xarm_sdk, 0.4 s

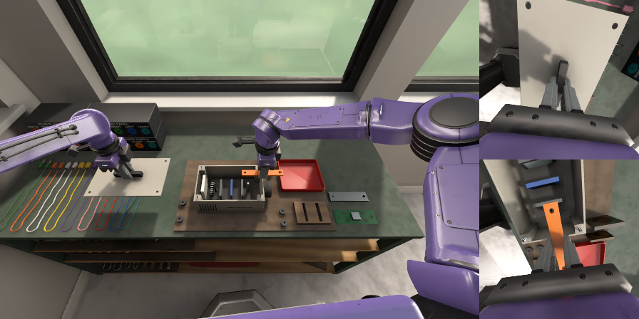R 519 -127 152, 0 0 -100, 100 -10 0, 21. L 537 319 180, 0 0 -100, 100 -9 0, 13. Base. Head -6 52. Camera 126 -7 727, 62 -6 -78, -10 -100 0
right.set_servo_cartesian([518.5, -127.1, 152.0, 180.0, 0.1, 84.3])
right.set_gripper_position(190)
left.set_servo_cartesian([537.2, 318.9, 179.8, 180.0, 0.0, 84.7])
left.set_gripper_position(121)
base.move(0.0, 0.0, 0.0)
head.move(-5.7, 51.5)

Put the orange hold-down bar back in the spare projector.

right.set_servo_cartesian([514.1, -26.8, 143.7, 179.8, -0.2, 84.3])
right.set_gripper_position(137)
left.set_servo_cartesian([537.1, 318.9, 180.4, 180.0, 0.0, 84.7])
left.set_gripper_position(67)
